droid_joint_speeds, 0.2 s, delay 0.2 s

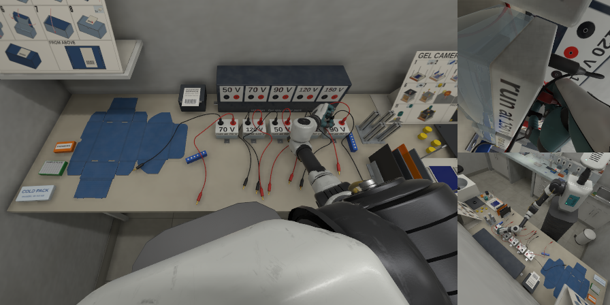R joints 6 26 59 -60 -55 32, 393 -624 76, -31 -89 -33, 94 -35 5, 0, tips 17 36 105, 19 56 109, 7 45 62, -10 43 56, -22 41 51. Torso joints 429. Base. Head -20 60. Camera 54 -26 714, 46 -17 -87, -34 -94 0

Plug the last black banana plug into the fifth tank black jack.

[0.07, -0.04, -0.35, -0.52, 0.03, 0.78, 1.00, 0.000, 0.000, 0.000, 0.000, 0.000, 0.000, 0.000, 0.000, 0.000, 0.000, 0.000, 0.000, 0.000, 0.000, 0.000, 0.000, 0.000, 0.000, 0.00, 0.00, 0.00]
